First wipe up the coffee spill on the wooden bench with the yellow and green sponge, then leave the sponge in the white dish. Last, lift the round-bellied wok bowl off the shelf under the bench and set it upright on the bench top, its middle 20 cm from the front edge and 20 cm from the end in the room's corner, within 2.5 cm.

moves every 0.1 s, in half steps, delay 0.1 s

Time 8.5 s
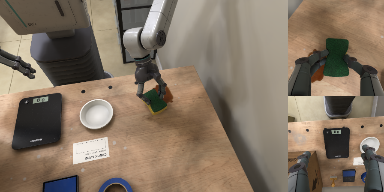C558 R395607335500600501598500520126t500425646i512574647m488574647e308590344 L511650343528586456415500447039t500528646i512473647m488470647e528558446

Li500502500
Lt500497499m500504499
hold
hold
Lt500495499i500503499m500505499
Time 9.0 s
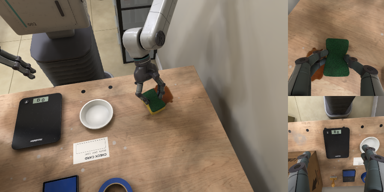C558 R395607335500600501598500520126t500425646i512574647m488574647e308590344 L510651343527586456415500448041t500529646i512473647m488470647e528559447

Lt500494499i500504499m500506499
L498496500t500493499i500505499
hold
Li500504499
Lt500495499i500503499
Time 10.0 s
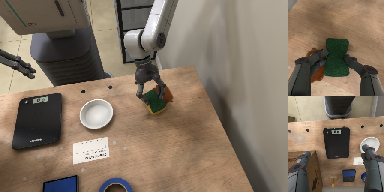C558 R395607335500600501598500520126t500425646i512574647m488574647e308590344 L511653344527586456415500448040t500529646i512473646m488470647e528560447

L522520517t500493498i500504499m500506499
L531510523
L541502529t500492498i500505499m500506499
L547500531
L549500533
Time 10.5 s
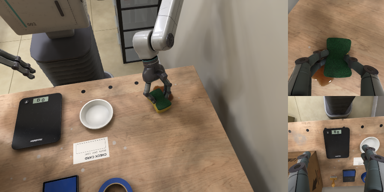C558 R395607335500600501598500520126t500425646i512574647m488574647e308590344 L519657348526586456414500448038t500529646i512474646m488472647e531565453

L547500533
L545500531i500502500
L545500531t500494499
L537500537m500503500
L523500545
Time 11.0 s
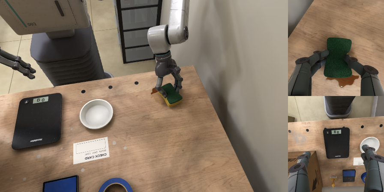C558 R395607335500600501598500520126t500425646i512574647m488574647e308590344 L531657356526586456414500448038t500529646i512474647m488473647e531565464

L505498550t500494499
L485498552t500495499
L469500541i500502499m500503499
L457500523
L450500505
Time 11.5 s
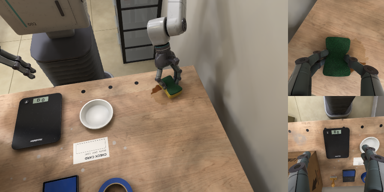C558 R395607335500600501598500520126t500425646i512574647m488574647e308590344 L529657366527586456415500448040t500529646i512473647m488471647e525556471

L446500489t500493499i500505500m500506499
L449500477t500491498i500507499m500509498
L451500475t500490498i500508499
L449500475t500493498
L447500473t500496499i500505499m500507499
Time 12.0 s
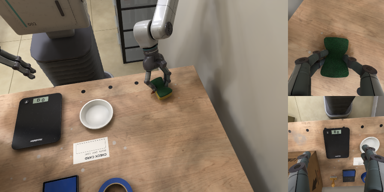C558 R395607335500600500598500520126t500425646i512574647m488574647e308590344 L517657362527586456415501448037t500525645i512473647m488470647e529562467

L451498473t500497499m500506499
L451498473t500498499i500504499m500505499
L451486477498504500500t500498500i500503500
L449466477498514500500t500498500m500505500
L447446477500522502500t500496499i500504499m500506499
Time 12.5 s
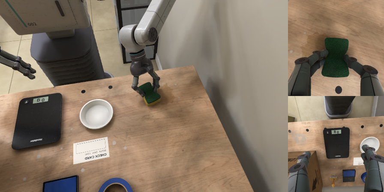C558 R395608334500600501598500520126t500425646i512574647m488574647e308590344 L505656354526586456413501450039t500528646i512472647m488470647e533572457

L445438477500526502500
L435442472498528500500t500495499m500505499
L425454468500532500500
L417472464500532500500
L409486458500532500500
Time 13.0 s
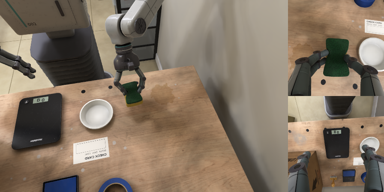C558 R395607335500600500598500520126t500425646i512574647m488574647e308590344 L487643346514586451404500473039t500528646i512474647m488470647e530562450

L403496458500534500500
L403498458498534502500
L407498462498532502500
L417498464500528502500
L433498472500522500500
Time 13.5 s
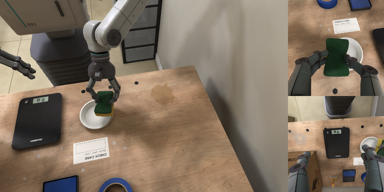C558 R395607335500600501598500520126t500425646i512574647m488574647e308590344 L462642335499586449400500503039t500528646i512474647m488470647e520552430

L456498481498516500500
L476496491
L490496498498504502500
hold
hold
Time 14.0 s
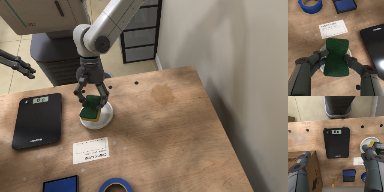C558 R395607335500600500598500520126t500425646i512574647m488574647e308590344 L454642330493586449401500513039t500528646i512474647m488470647e516550422

hold
hold
hold
hold
L500498504
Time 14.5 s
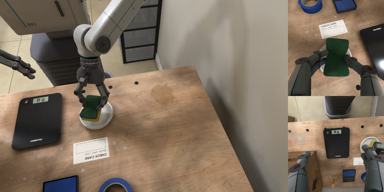C558 R395607335500600501598500520126t500425646i512574647m488574647e308590344 L454642330493585449401500513039t500528646i512474647m488470647e516550422

hold
hold
hold
L502514504
L506532508e504516486
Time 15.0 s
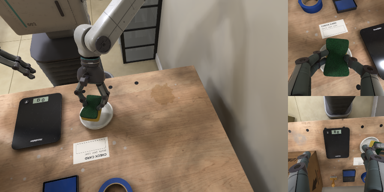C558 R395607335500600501598500520126t500425646i512574647m488574647e308590344 L454643331493585448401500513039t500528646i512474647m488470647e516550422

L506544508e510530480
L504542506e512536480
L504536504e508530482
L500524504t500495499i500502500
L498510502t500500499i500498500m500501500
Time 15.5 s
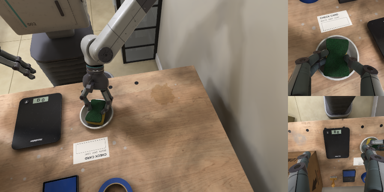C558 R395608334500600501598500520126t500425646i512574647m488574647e308590344 L456654332493586449401500513039t500528646i512474647m488470647e518557419

Lt500508500i500491500m500494500
Lt500512500i500487500m500490500
Lt500511499i500488499m500490499
Lt500508499i500491499m500492499
Lt500504500i500497500m500496500
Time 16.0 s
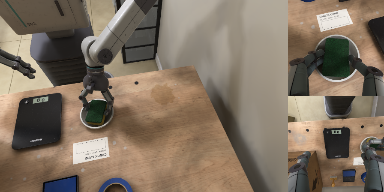C558 R395607335500600501598500520126t500425646i512574647m488574647e308590344 L455655332493585449401500513064t500541646i512460647m488460647e518557418

Lt500501500m500499500
Lt500499500m500501500
Lt500498500
hold
hold
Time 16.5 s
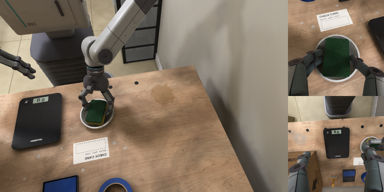C558 R395607335500600501598500520126t500425646i512574647m488574647e308590344 L455655332493585449401500513067t500543645i512459647m488458647e518557418

L500480504
L502460508502500500500
L508442518504498504500
L515432534506494508500
L529438559508492512500
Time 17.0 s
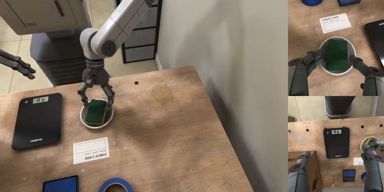C558 R395607334500600501598500520126t500425646i512574647m488574647e308590344 L457646334492586450401498512067t500542646i512459647m488458647e520556424

L540450579512490514500
L548472591516488518500e555580609
L550488595518486518500t500497500i500503500m500503500e551610609
L546502589518488516500t500492500i500508500m500508500
L540508581516490514500t500488500i500512500m500512500
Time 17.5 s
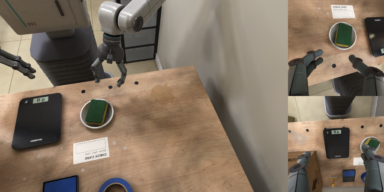C558 R395607335500600501598500520126t500425646i512574647m488574647e308590344 L468638356483590459402482500064t500541646i512460647m488460647e534573452

L536512579516490514500t500488500i500512500m500512500
L536516581516488514500t500498500i500502500m500502500e484660574
L542522585516486514500t500499500i500501500m500501500e462652577
L548532589516486514500t500499500i500501500m500501500e444636591
L548540589514484516500t500493499i500506499m500505499e426618594
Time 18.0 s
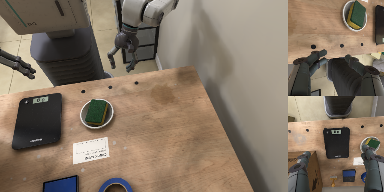C558 R395608335500600501598500520126t500425646i512574647m488574647e308590344 L478642378473591468406468488045t500531646i512469647m488469647e532616475

L546550587512482518500t500499500i500501500m500501500e410600598
L544560579506482518500t500499500i500501500m500501500e396582598
L540574571502480518500t500495499i500504500m500504500e386560597
L537588563498480518500t500499500i500502500m500502500
L527592547490480518500i500501500
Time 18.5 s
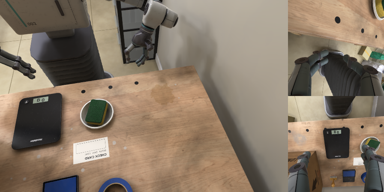C558 R395607335500600501598500520126t500425646i512574647m488574647e308590344 L490659399462586467417452471035t500526645i512474647m488473646e505643502

L521602533484480518500
L514604518480482518500
L508606506478482517500
L504610496476482517500
L502608490476482515500e416544482
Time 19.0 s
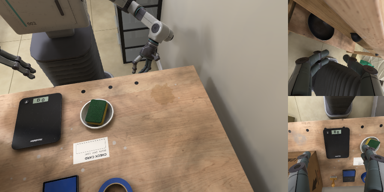C558 R395607335500600501598500520126t500425646i512574647m488574647e308590344 L494687404455571446432433469036t500527645i512474647m488474646e474652515

L500604484480480516500e429546470
L498604480484480516500e443542463
L499600478488480514500e457538457
L499602476492480514500e465538453
L499602472496480516500e475538447
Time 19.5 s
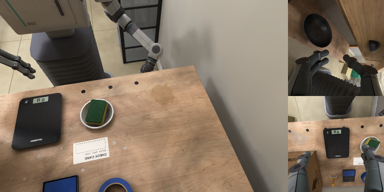C558 R395607335500600500598500520126t500425646i512574647m488574647e308590344 L495715398457554427449419470036t500527645i512474647m488474646e456663507

L499600468500478516500e481538444
L497598466502478514500e483534444
L497598466504478514500e487532440
L497596462506476516500
L499588462508476514500
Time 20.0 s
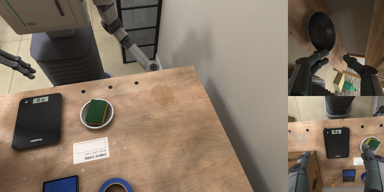C558 R395607335500600500598500520126t500425646i512574647m488574647e308590344 L495743388465548420469413462036t500527645i512474647m488474646e451673492

L499572466510480510500
L499560472508484508500
L498540482506488506500
L498524490504492504500
L498510496
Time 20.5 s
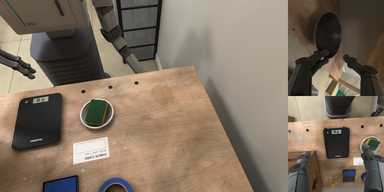C558 R395608334500600501598500520126t500425646i512574647m488574647e308590344 L494760381472550418483413453036t500527645i512474647m488474646e451678479

hold
L500496500
hold
hold
hold
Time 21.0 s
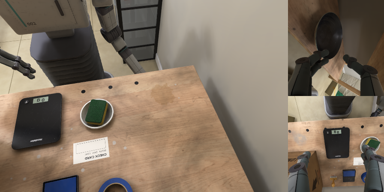C558 R395607335500600501598500520126t500425646i512574647m488574647e308590344 L494761380473550418484413453036t500527645i512474647m488474646e451678478

hold
L502496500
hold
hold
hold
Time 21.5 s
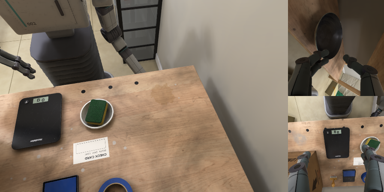C558 R395607335500600501598500520126t500425646i512574647m488574647e308590344 L495761380473550418484413453036t500527645i512474647m488474646e451678478

R498500502 L498500502
R498514500e502516494 L498512504e518508514
R498532498e502536486 L498530504502500500500e535520529
R500550498502500500500e500552482 L500548506e541532529
R500554498e498552480 L500554502e538536517
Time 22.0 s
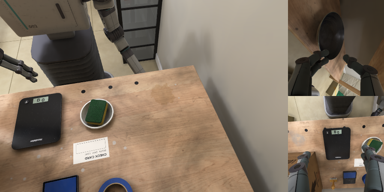C558 R395613334500600501598500520126t500425646i512574647m488574647e308593343 L494766381473551418484414452036t500527645i512474647m488474646e455680481

R498548500e498548482 L500548502e530536511
R498536504e500542482 L498538502e522534511
R498530506e502540482 L498532500e520534510
R496526506e502536480 L500526498e520532512
R496512506498500500500e504528482 L500512496e522526517
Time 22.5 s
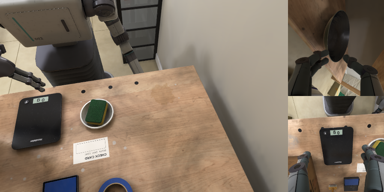C558 R395626334500600501598500520126t500425646i512574647m488574647e307608337 L494779381473551418484414452036t500527645i512474647m488474646e463691485

R498496506e504510490 L500498494498500500500e516510512
Le508500502
hold
hold
hold
